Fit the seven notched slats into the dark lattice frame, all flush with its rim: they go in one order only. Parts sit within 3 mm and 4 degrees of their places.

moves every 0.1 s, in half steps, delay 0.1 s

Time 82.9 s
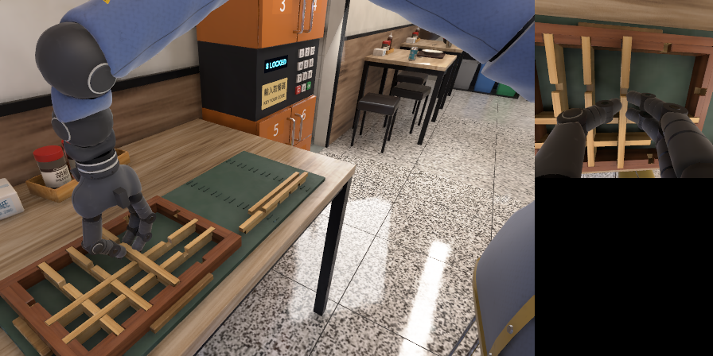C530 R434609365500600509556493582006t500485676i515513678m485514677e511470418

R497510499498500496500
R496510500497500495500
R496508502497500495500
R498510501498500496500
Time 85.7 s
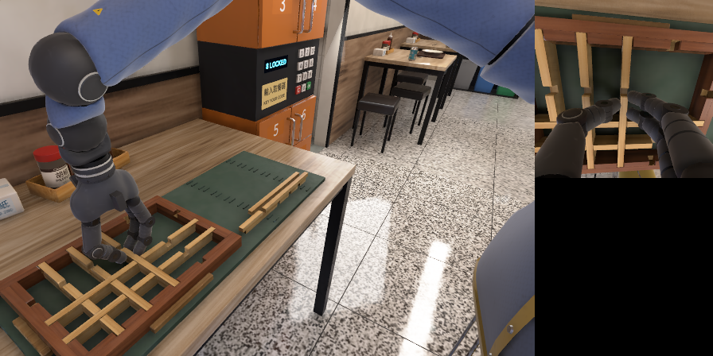C530 R434612365506600506556492583009t500484677i515515678m485515678e509473418

R501482497
R502464499e507480496
R504452500500498500500t500499501i500502501m500501501e512470496
R515448503500490500500t500498501i500502501m500501501
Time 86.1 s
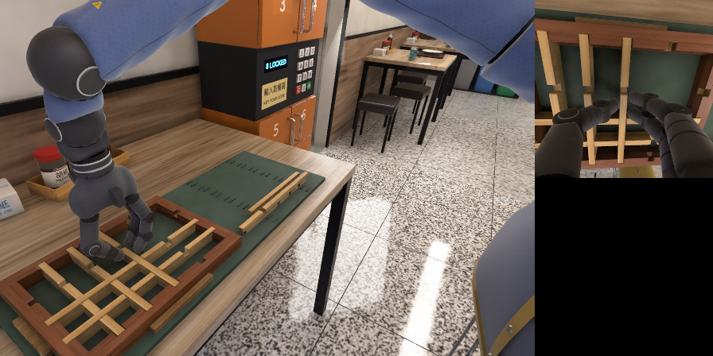C530 R434609366506600506556492583015t500481676i515517677m485518677e510471417

R530454511499476498500m500501501
R556468526500454500500m500501500
R579486536500436500500i500501500m500501500
R592494541500426500500
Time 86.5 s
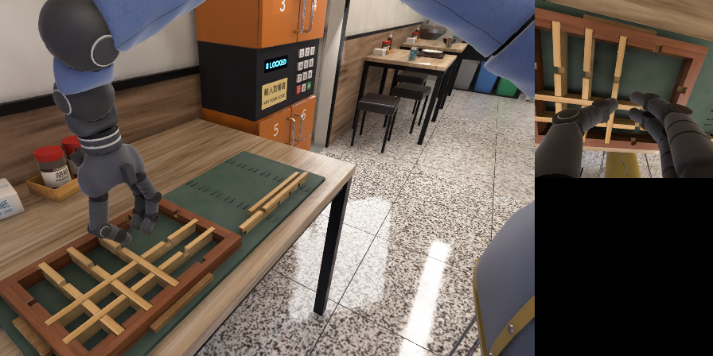C530 R440600369505600506540492591018t500479677i515519678m485519678e516462421

R596496543500422500500e560474561
R596498543500422500500e563492576
R596500543499422498500
R594498544499422498500
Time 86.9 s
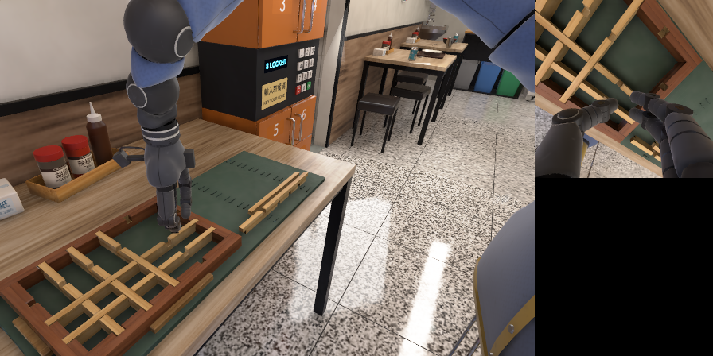C530 R459600378499600508486492599019t500479677i515520678m485520678e530455434

R595496541500424500500
R592498541500430500500
R589500538499436498500
R576502535499450498500e568522568
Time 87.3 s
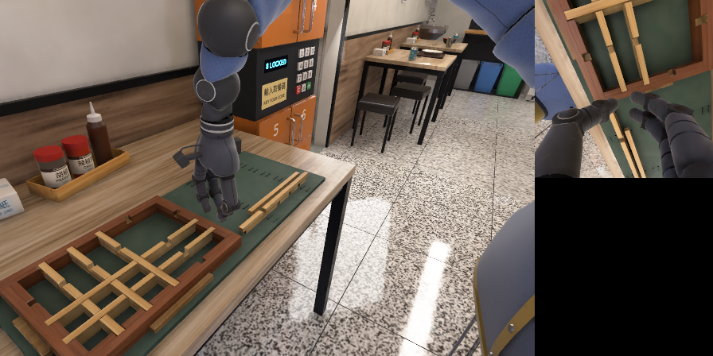C530 R479600388494600506437491577019t500479677i515520678m485520678e546451447

R562504529499464498500e556536566
R544508520501478497500e535532547
R527508509501490497500e516516523
R513506503e505510511
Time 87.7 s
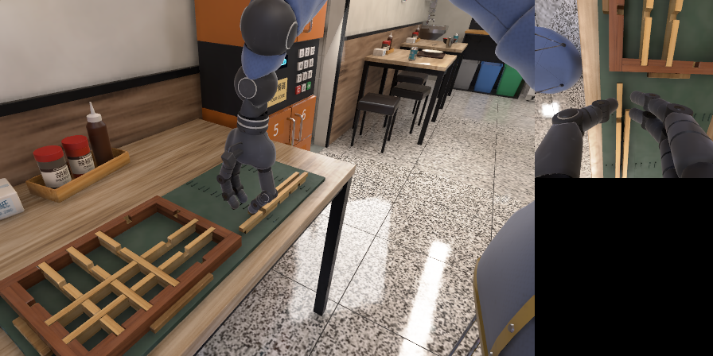C530 R492601395493600504418492556019t500479677i515520678m485520678e558455459

R504504500500500500500e503506505
R502502499
hold
hold
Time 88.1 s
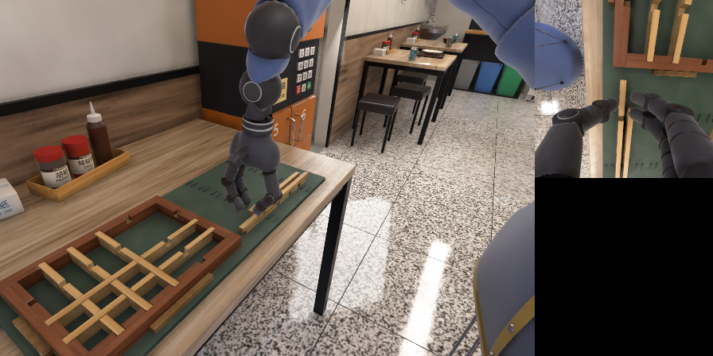C530 R493603395493600504417492555019t500479677i515520678m485520678e559456460

R501498497
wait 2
R501512497
R501528497e488542520
R501540497e484568531
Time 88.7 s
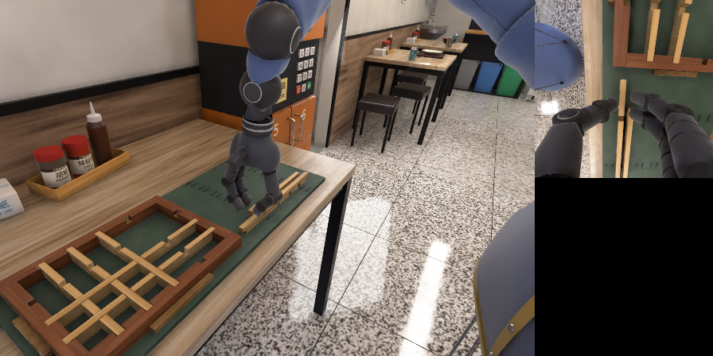C530 R493604395493600504417492555019t500479677i515520678m485520678e558456460

R502544499e485562528
R502532499
R501514497501498502500
hold
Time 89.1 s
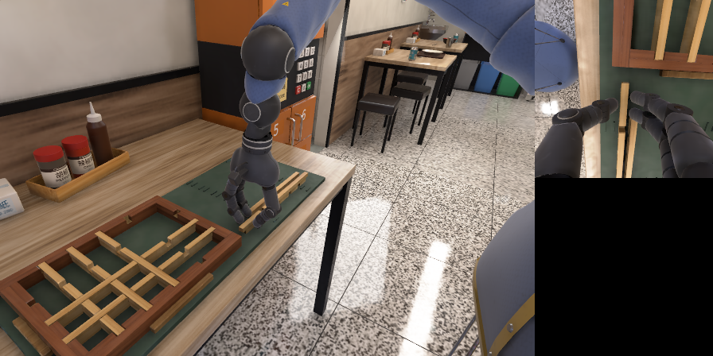C530 R494612396494600504417492555019t500479677i515520678m485520678e554467464

R501500497
hold
hold
hold
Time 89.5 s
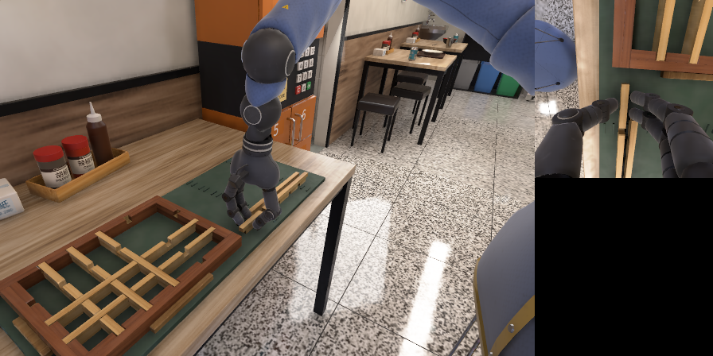C530 R494613395493600504416492554019t500479677i515520678m485520678e554467464

hold
Rt500505500i500494500m500495500
hold
Rt500505500i500494500m500495500
Rt500502500i500494500m500495500
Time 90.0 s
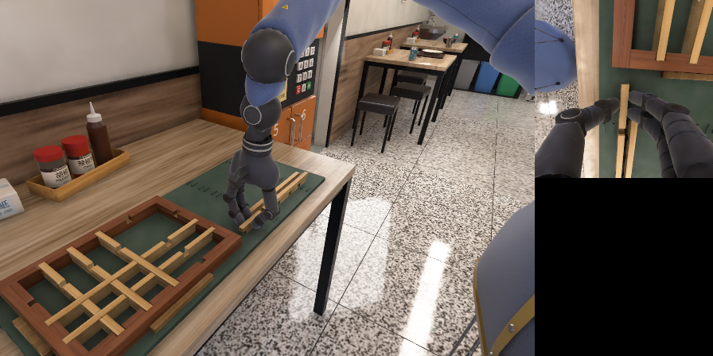C530 R493613395493600504416492554011t500483677i515516679m485516678e554467464

Rt500501500i500498499m500499500
Rt500511495i500491496m500493497
Rt500522489i500484492m500485493
Rt500529484i500478489m500479490
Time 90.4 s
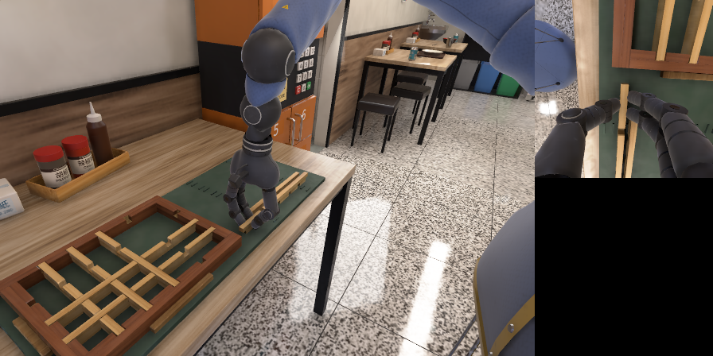C530 R493613395493600504416492554008t500484676i515514678m485514678e554467464

R501494497t500527486
R501488497
R501474497
R501456497
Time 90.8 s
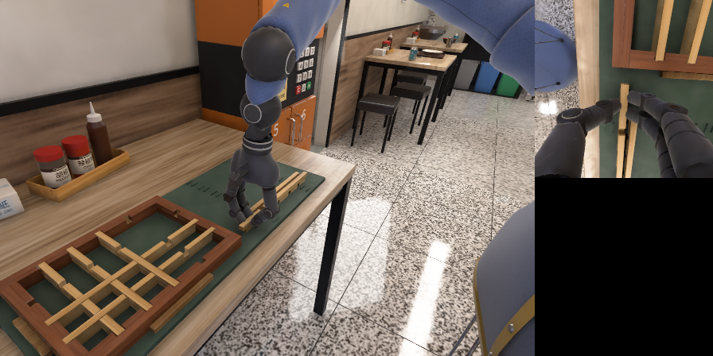C530 R493612395493600504416492554006t500485676i515513678m485513677e555467464

R501444497
R499440498502502499500
R481452498502512499500
R448470499500530500500e480488479
